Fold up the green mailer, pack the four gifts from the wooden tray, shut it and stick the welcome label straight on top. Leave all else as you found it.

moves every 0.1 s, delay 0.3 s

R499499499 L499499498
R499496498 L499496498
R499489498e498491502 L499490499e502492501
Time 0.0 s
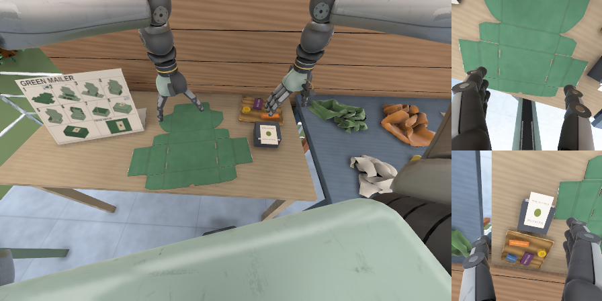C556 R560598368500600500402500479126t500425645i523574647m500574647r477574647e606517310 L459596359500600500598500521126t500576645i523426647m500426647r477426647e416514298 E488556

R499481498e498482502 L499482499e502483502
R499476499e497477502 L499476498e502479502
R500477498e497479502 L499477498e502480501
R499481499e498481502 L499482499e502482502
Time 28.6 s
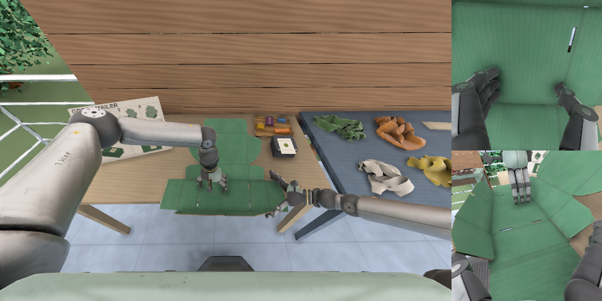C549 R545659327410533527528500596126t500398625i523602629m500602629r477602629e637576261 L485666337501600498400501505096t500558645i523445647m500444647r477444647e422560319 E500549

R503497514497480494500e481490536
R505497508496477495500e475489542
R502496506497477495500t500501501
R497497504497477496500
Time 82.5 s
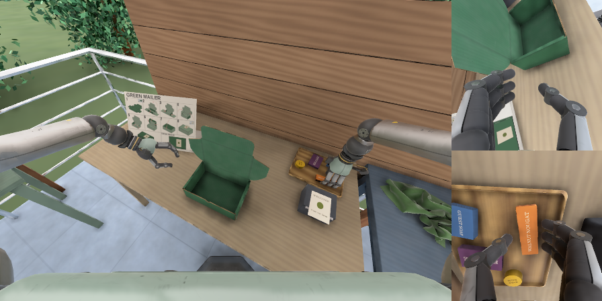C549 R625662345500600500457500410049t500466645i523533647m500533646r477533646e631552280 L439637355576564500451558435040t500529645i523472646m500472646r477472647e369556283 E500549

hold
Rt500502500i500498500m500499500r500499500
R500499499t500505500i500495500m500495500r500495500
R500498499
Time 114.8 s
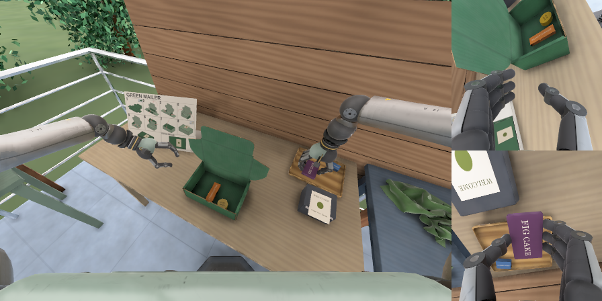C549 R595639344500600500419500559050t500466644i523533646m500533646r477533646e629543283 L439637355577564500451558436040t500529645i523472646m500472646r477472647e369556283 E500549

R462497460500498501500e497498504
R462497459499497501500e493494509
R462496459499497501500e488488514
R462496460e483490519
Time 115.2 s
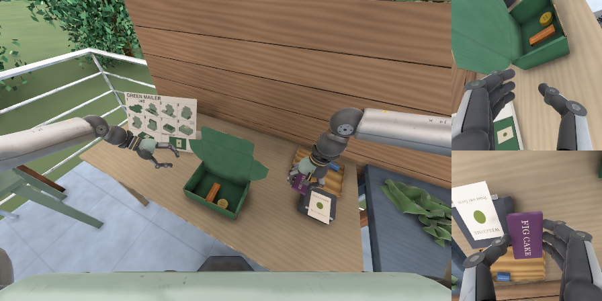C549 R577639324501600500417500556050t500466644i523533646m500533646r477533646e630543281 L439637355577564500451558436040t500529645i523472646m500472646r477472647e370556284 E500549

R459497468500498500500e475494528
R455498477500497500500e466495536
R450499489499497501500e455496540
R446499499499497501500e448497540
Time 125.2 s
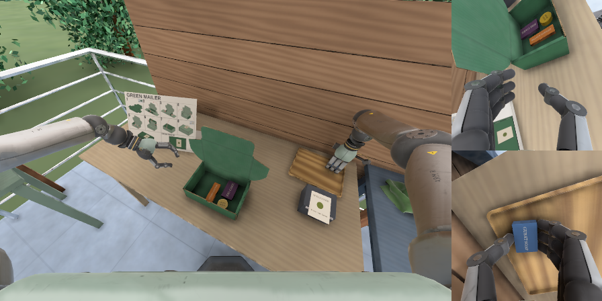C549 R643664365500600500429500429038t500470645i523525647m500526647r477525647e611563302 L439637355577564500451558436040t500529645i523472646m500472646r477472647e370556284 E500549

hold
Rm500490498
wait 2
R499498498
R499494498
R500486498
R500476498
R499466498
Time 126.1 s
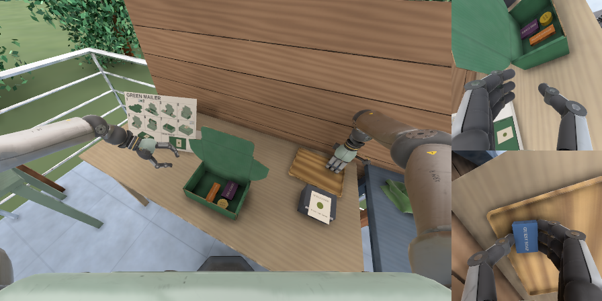C549 R643664365500600500429500429035t500472644i523525646m500525646r477525646e611563301 L439637355577564500451558436040t500529645i523472646m500472646r477472647e369556283 E500549

R499463497
R498475498500500501500
hold
hold
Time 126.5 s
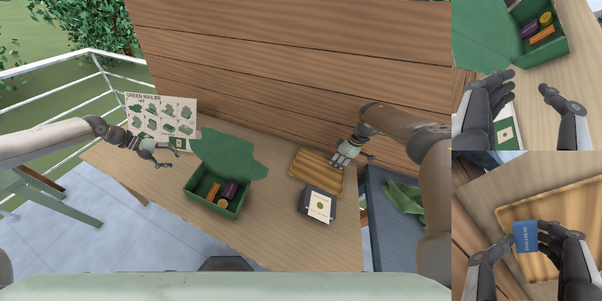C549 R643654365501600500429500429035t500472644i523525646m500525646r477525646e614556299 L439637355577564500451558436040t500529645i523472646m500472646r477472647e369556283 E500549

hold
R493486494
R484475488500499500500
R472479478500498500500
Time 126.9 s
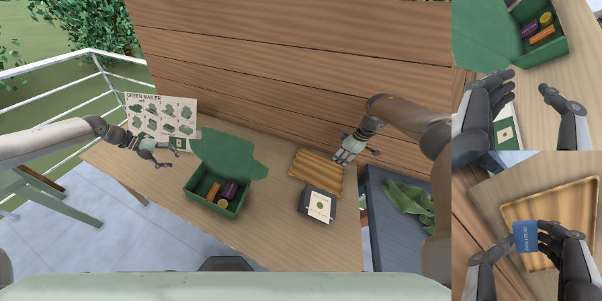C549 R643648365500600500429500429035t500472644i523525646m500525646r477525646e615553298 L439637355577564500451558436040t500529645i523472646m500472646r477472647e369556283 E500549

R461490470500498500500
R456496467500498500500
R454497466500497501500
R454497467500497501500
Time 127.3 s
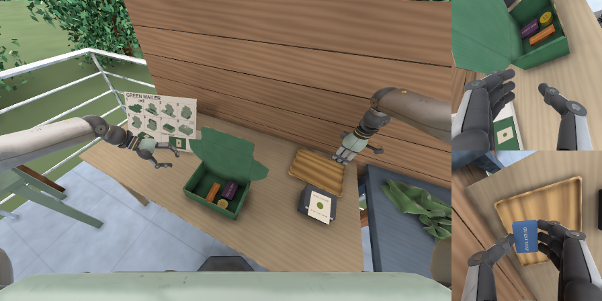C549 R636641360500600500431500428035t500472644i523525646m500525646r477525646e623547290 L439637355577564500451558436040t500529645i523472646m500472646r477472647e369556283 E500549

R454497466499497501500
R454497466499497501500
R454497466500497501500e503497494
R454497466500497501500e500495498
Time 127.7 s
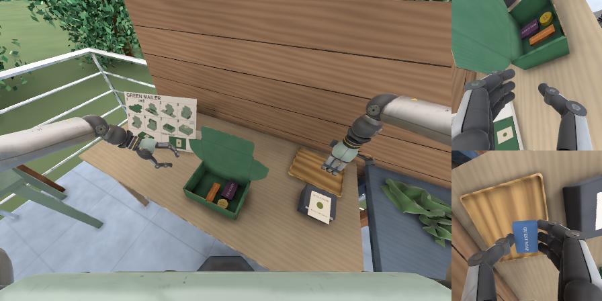C549 R617640346501600501433501426035t500472644i523525646m500525646r477525646e633546277 L439637355577564500451558436040t500529645i523472646m500472646r477472647e369556284 E500549

R455497466500497501500e498497501
R455498466499497500500e497500506
R455497467e495497511
R455498467499498501500e490490516
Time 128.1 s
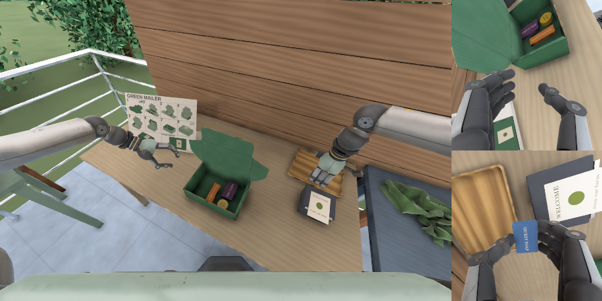C549 R597640332500600501437501423035t500472644i523525646m500525646r477525646e635545273 L439638355577564500451559436040t500529645i523472646m500472646r477472647e370557284 E500549

R455497467500497501500e487490519
R455496467500497501500e483492523
R455497468499497501500
R453498475499497500500
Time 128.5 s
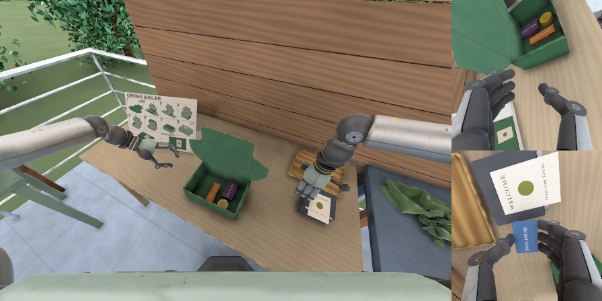C549 R577639318500600500439501421035t500472644i523525646m500525646r477525646e633543277 L439638355577564500451558436040t500529645i523472646m500472646r477472647e370557284 E500549

R450498484500497500500
R447499493500497501500e451492543
R446499501500498501500e443484540
R447499507500498501500e441486534
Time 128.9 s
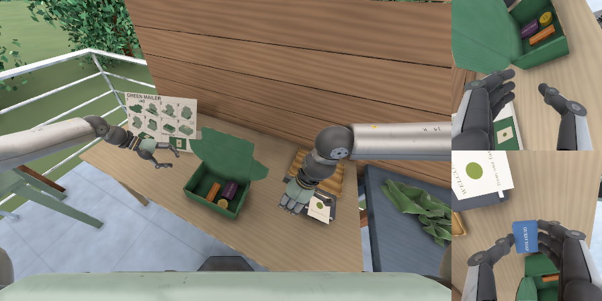C549 R560638306500600500443500418035t500472644i523525646m500525646r477525646e623540290 L439637355577564500451558436040t500529645i523472646m500472646r477472647e370557284 E500549

R447499512500497501500e446493527
R450500519500497501500
R452501524500497500500
R453501526500497500500
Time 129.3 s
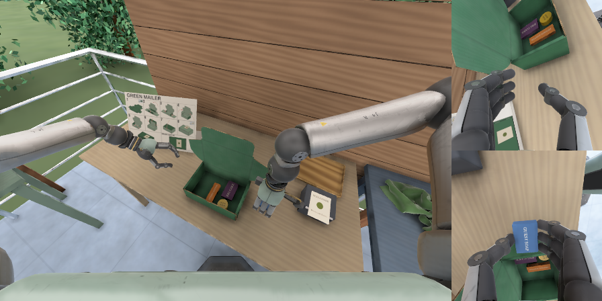C549 R534638305501600500446501416035t500472644i523525646m500525646r477525646e600535308 L439638355577564500451558435040t500529645i523472646m500472646r477472647e370557284 E500549

R453501526500497501500
R453500526501498501500
R453500525501498501500e452502505
R453500525501497501500e451501502
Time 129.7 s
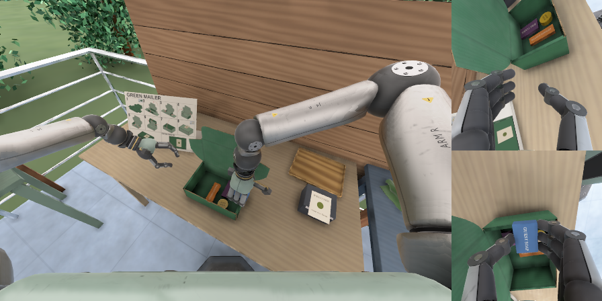C549 R512638315501600500450500413035t500472644i523525646m500525646r477525646e578535316 L439637355577564500451558436040t500529645i523472646m500472646r477472647e370556284 E500549

R454501526501497500500
R459506525500498500500
R466512522501498501500
R479524516
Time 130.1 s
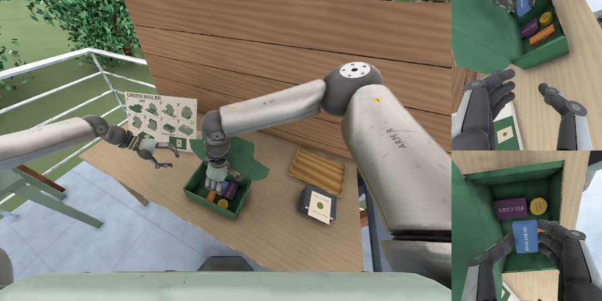C549 R493638325500600500453500412035t500472644i523525646m500525646r477525646e558536318 L439637355577564500451558436040t500529645i523472646m500472646r477472647e370556283 E500549

R491535511
R499539505
R502538501
R502530499500500500500
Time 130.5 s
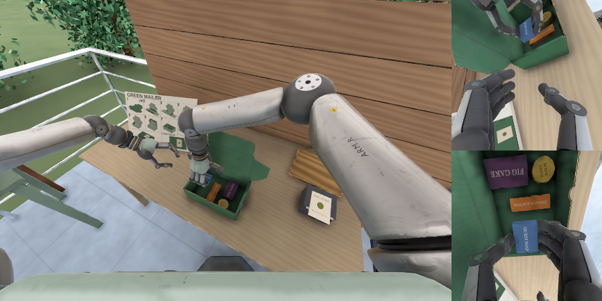C549 R476645336500600500456500410035t500472644i523525646m500525646r477525646e542542317 L440637355577564500451558436040t500529645i523472646m500472646r477472647e371556283 E500549

R501522498
R501511499
R501503499
hold
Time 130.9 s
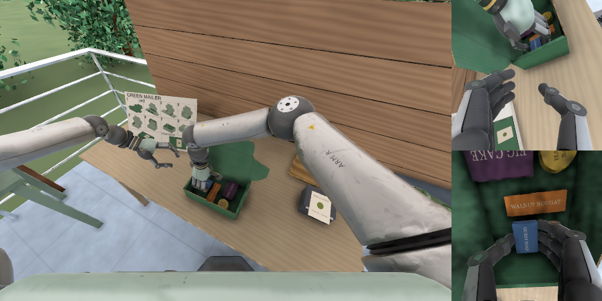C549 R475660338500600500456500410035t500472644i523525646m500525646r477525646e537553317 L440637355577564500451558436040t500529645i523472646m500472646r477472647e370556283 E500549

hold
hold
hold
hold
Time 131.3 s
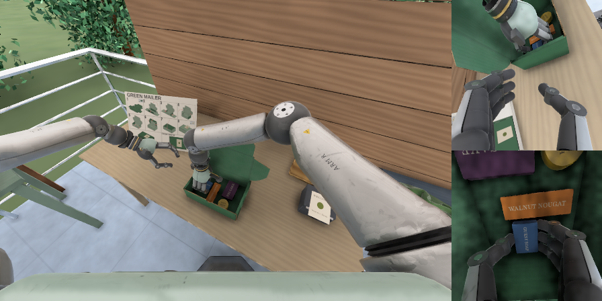C549 R475664338500600500456500410035t500472644i523525646m500525646r477525646e537555317 L440637355577564500451558436040t500529645i523472646m500472646r477472647e370556283 E500549

R502498499
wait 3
R501500499t500509498i500495499m500495499r500495499
Rt500501500i500499500m500499500r500499500
R501500499t500499500i500501500m500501500r500501500
hold
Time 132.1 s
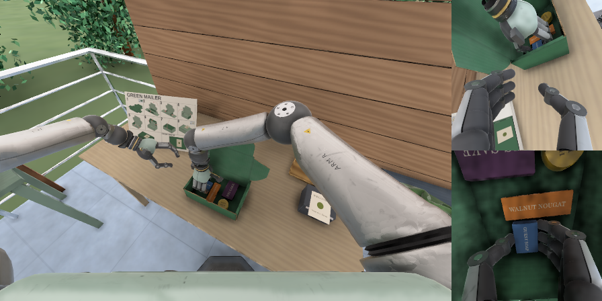C549 R475664338500600500456500410035t500472644i523525646m500525646r477525646e537555317 L440637355577564500451558436040t500529645i523472646m500472646r477472647e370556283 E500549

Rt500500499i500501500m500501500r500501500
Rt500499500i500501500m500501500r500501500
Rt500496500i500505500m500505500r500505500
R501498499t500494500i500506500m500506500r500506500
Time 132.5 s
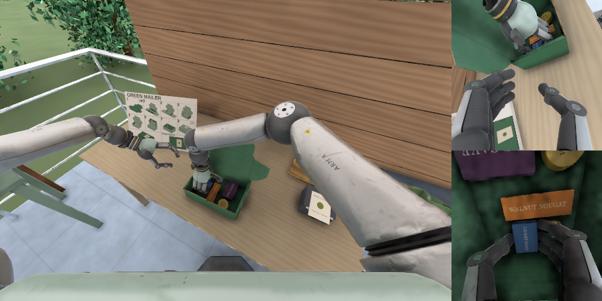C549 R476664338500600500456500410038t500470645i523526647m500526647r477526646e537555317 L440637355577564500451558436040t500529645i523472646m500472646r477472647e370556283 E500549

R501493499t500495500
R501485499t500498500i500503500m500503500
R501473498
R503463496
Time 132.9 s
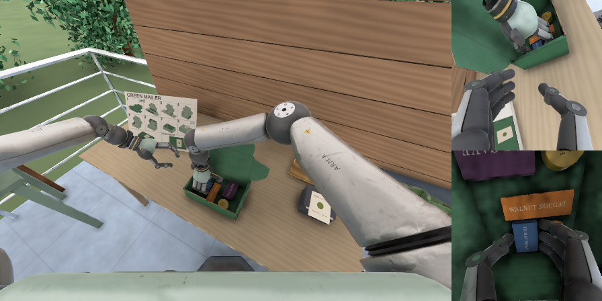C549 R475664338500600500456500410045t500467645i523530647m500530647r477530646e537555317 L440637355577564500451558436040t500529645i523472646m500472646r477472647e370556283 E500549

R506458492
R511458488500501500500
R520465483500504501500
R529474479500506502500
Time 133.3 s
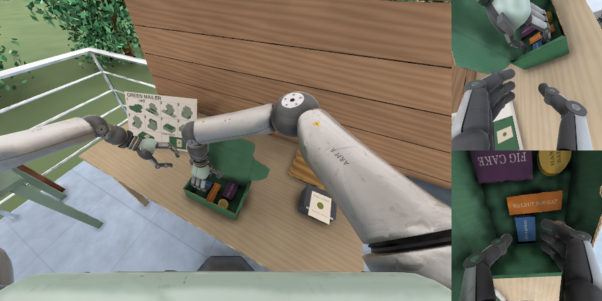C549 R476653337500600500456500410049t500465645i523532647m500532647r477532646e540549317 L440637355577564500451558436040t500529645i523472646m500472646r477472647e370556283 E500549

R538481476501507502500e542479500
R543486474501508502500e543479497
R545488472500509502500e546486495
R544489472499509502500
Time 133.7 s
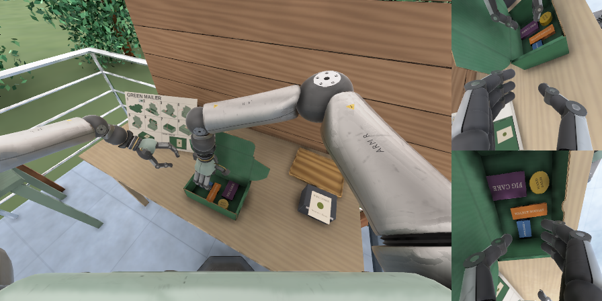C549 R484638331498600501451500413049t500465645i523532647m500532647r477532646e553540319 L440637355577564500451559436040t500529645i523472646m500472646r477472647e370556284 E500549

R544488473500509502500
R542489474500508502500
R526493483500505501500
hold
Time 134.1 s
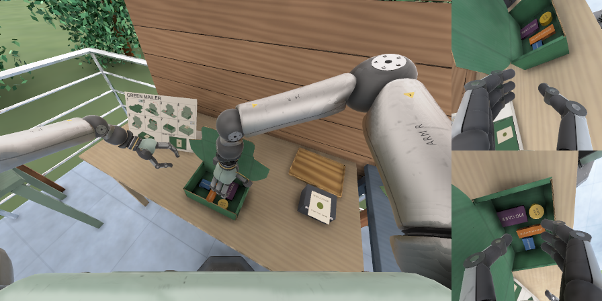C549 R502633319495600502441499420049t500465645i523532647m500532647r477532646e574533316 L440637355577564500451558436040t500529645i523472646m500472646r477472647e370556284 E500549

hold
hold
hold
hold
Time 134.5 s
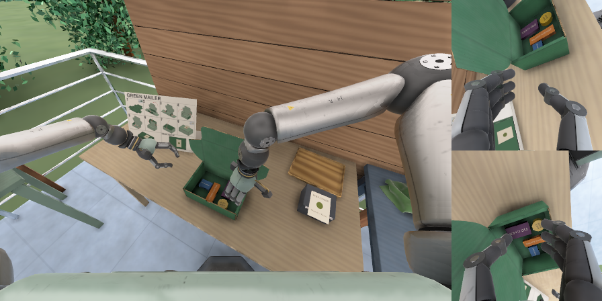C549 R513630313493600504434499425049t500465645i523532647m500532647r477532646e586532313 L439637355577564500451558436040t500529645i523472646m500472646r477472647e369557284 E500549

R503500499
hold
hold
hold
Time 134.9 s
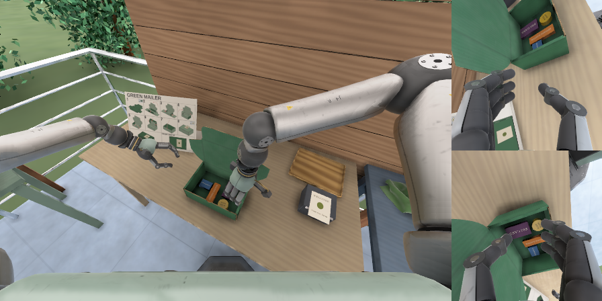C549 R513630312494600503434499425049t500465645i523532647m500532647r477532646e586531313 L439638355577564500451558436040t500529645i523472646m500472646r477472647e370556284 E500549

R501499498 B499503497
B495510490
B490521479
R499499498 B486532467
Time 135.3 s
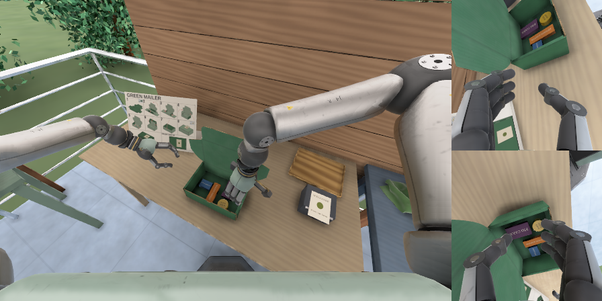C549 R513630313494600503434499425049t500465645i523532647m500532647r477532646e586532313 L439637355577564500451558436040t500529645i523472646m500472646r477472647e370556284 E500549

B482542457
B478549450
B477554445
B476559441
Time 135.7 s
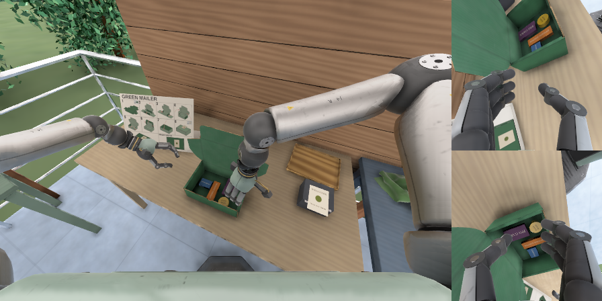C549 R513630312494600503434498425049t500465645i523532647m500532647r477532646e585531312 L439637355576565500451558436040t500529645i523472646m500472646r477472647e368556283 E500549

B475560440
B475558441
B477554444
B480549450
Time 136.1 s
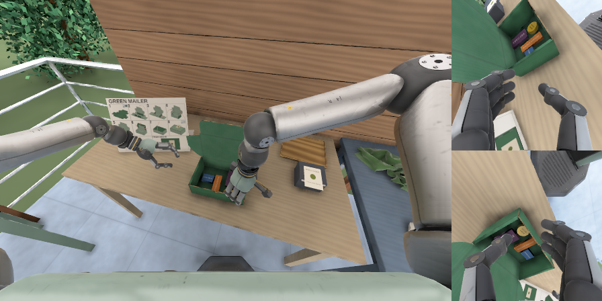C549 R513630313494600503434499425049t500465645i523532647m500532647r477532646e586532313 L439637355577564500451558436040t500529645i523472646m500472646r477472647e370556284 E500549

B483541458
B486532467
B490522477
B495511489
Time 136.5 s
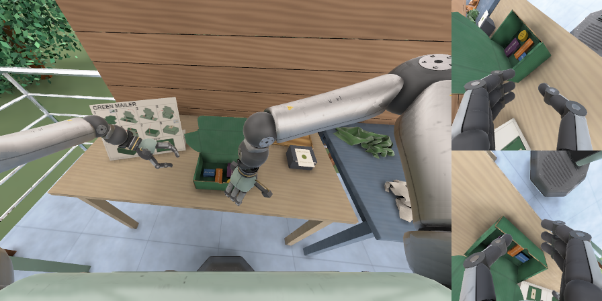C549 R514630313494600504434499425049t500465645i523532647m500532647r477532646e587532314 L440637356577564500451559436040t500529645i523472646m500472646r477472647e371557285 E500549

hold
hold
hold
hold
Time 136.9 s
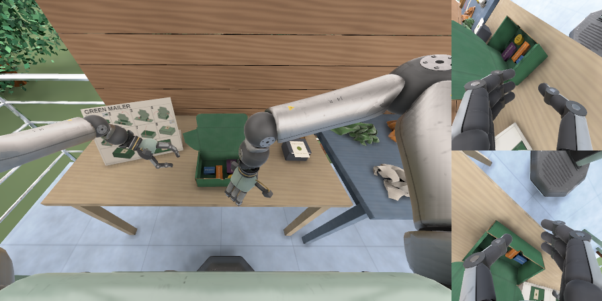C549 R514630313494600503434499425049t500465645i523532647m500532647r477532646e588532313 L440637356577564500451559436040t500529645i523472646m500472646r477472647e371557285 E500549

hold
R504490509500497500500t500502500i500497500m500497500r500498500 L503488503505510502500t500498500i500502500m500502500r500502500
R509482520500494500500t500505500i500494500m500494500r500495500 L507476509511521504500t500496500i500504500m500504500r500505500
R511479525500492501500t500509500i500495500r500491500 L510471512513524504500m500504500r500505500
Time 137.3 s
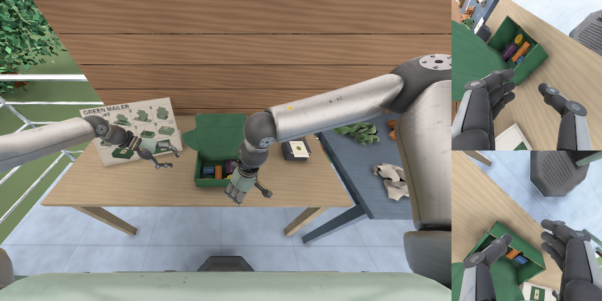C549 R513631312494600503434498425049t500465645i523532647m500532647r477532646e586532313 L439637355577564500451558435040t500529645i523472646m500472646r477472647e370556283 E500549

R511479525500492501500t500510500i500495500m500495500r500496500 L509472511512524504500t500496500i500504500m500504500r500504500
R509478523500493500500t500504500i500495500m500495500r500496500 L507472510512525505500i500501500m500501500
R508477522500493500500t500504500i500495500m500495500r500496500 L506472510513525505500t500486496i500507499m500507499r500507498
R509478523500492500500t500504499i500497499m500497499r500497500 L507472510513524505500t500499500i500502500m500501500r500501500
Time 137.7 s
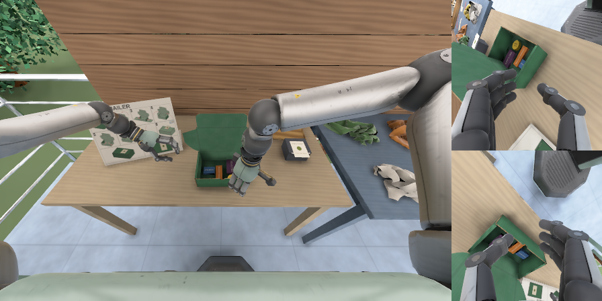C549 R516625320494600503440498420041t500469645i523528647m500528647r477528646e590528310 L441630358573568490435563457034t500527645i523475646m500475646r477476647e376550292 E500549

R510479523500492500500t500501500i500499500m500499500r500500501e500481493 L508473509512524505500t500493498i500504499m500504499r500504499
R509479524500493501500i500499500m500499500r500500501e496477492 L508473509512525505500t500505502i500499501m500498501r500497501
R509478524500493501500t500507498i500496499m500496499r500496499e496481493 L508474509512524504500e542475517
R510479523500492500500t500500501i500499500m500499500r500498499 L508478509512524504500i500498501e541482515
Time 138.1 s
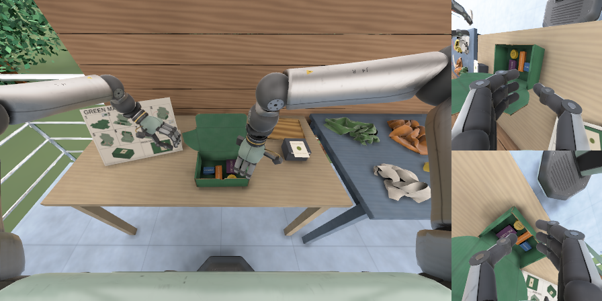C549 R519616329493600502449498414031t500475645i523524647m500523647r477524646e593524307 L443620362564574480423563491023t500520643i523479646m500479646r477480646e390536302 E500549

R509482524500492500500t500504499i500498500m500498500r500497499 L508484509512524505500e539484512
R510487526500492500500t500498502i500501501m500501501r500501501 L508491509513524505500t500501500e537488510
R510491527500491500500t500498501 L507495508513524504500e533495510
R511496529500491500500m500501500 L507497508512524504500e529499509
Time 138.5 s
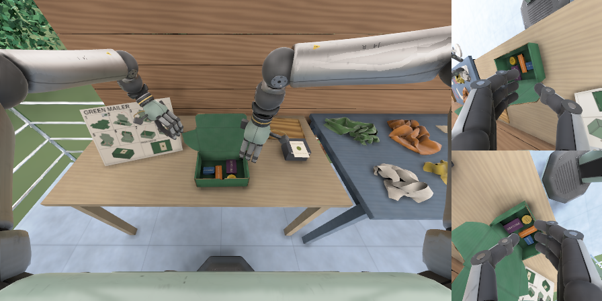C549 R524606341492600500461497408024t500479644i523521646m500521646r477521646e592515304 L446608367548584473425555536027t500523645i523478647m500478647r477478646e406524308 E500549

R511499530500491500500 L507499508512525504500e527500508
R511501530500491500500 L507499508513525505500e521499505
R511501530500490500500 L507498508513524505500e516498503
R511501530500490500500 L506498507512524504500e512498502
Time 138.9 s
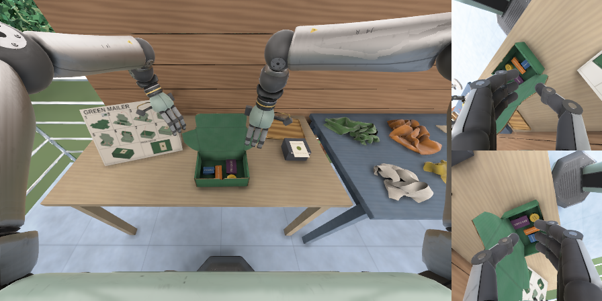C549 R527602352492600498472496404027t500477645i523522647m500521647r477522647e588513305 L448605371534590474439542567028t500524645i523478647m500478647r477478647e418519311 E500549

R510500530501490501500 L506498507512524504500e508497500
R511501530500490501500 L506499507513525505500e505498500
R511501527500491500500 L506499506512523504500e501500500
R506499517 L504498503507514503500e501501500
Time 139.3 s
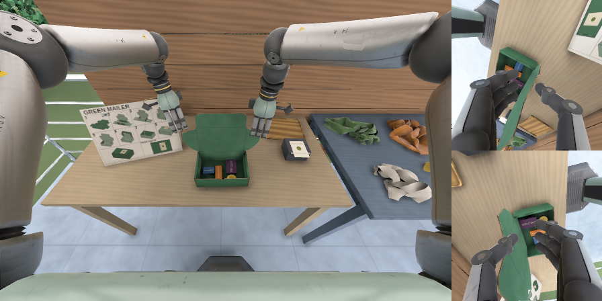C549 R532603365492600496486495401028t500476645i523522647m500522646r477523647e580514308 L451605376519596482466524591028t500524645i523478647m500478647r477478647e424518312 E500549

R501499505 L501498500503504501500
hold
L500499498
hold
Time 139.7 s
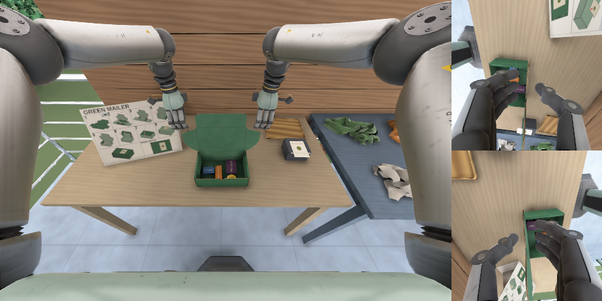C550 R537603378491599495500495400028t500476645i523522647m500522646r477523647e571517311 L454605380509599494500506600028t500524645i523478647m500478647r477478647e424516311 E500549

hold
L500501499
R499500498
hold
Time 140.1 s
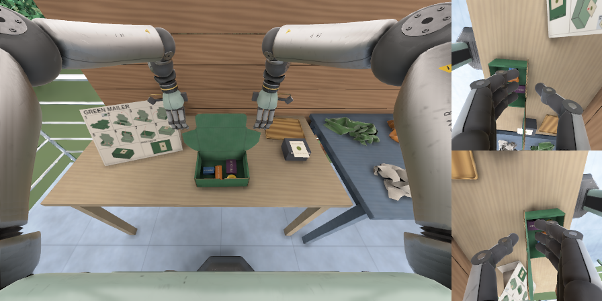C549 R536603379491599495500495400028t500476645i523522647m500522646r477523647e571517311 L454605380509599495500505600028t500524645i523478647m500478647r477478647e423516311 E500549

R500499498500499500500
hold
hold
R498510500 L501510499
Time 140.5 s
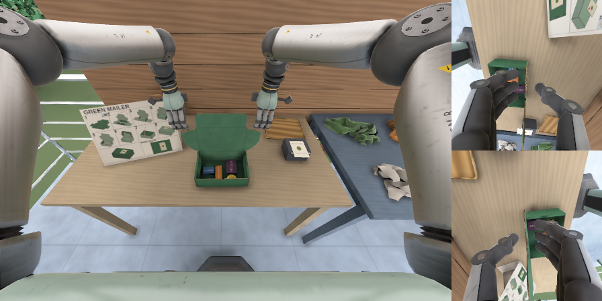C549 R536603379491599495500495400028t500476645i523522647m500522646r477523647e571517311 L454605380509599495500505600028t500524645i523478647m500478647r477478647e423516311 E500549

R496520501 L502521499
R497524500 L502526499
R498523499 L503523499500499500500e501521508
R498523497 L503522497
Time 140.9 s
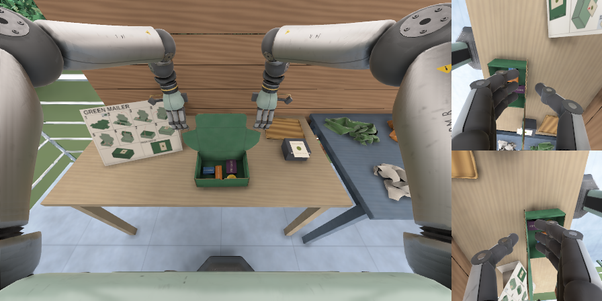C549 R536605379491599495500495400028t500476645i523522647m500522646r477523647e570518312 L454607380509599495500505600028t500524645i523478647m500478647r477478647e423517311 E500549

R498521496 L502520497500500500500
R500512497 L501512497
hold
hold
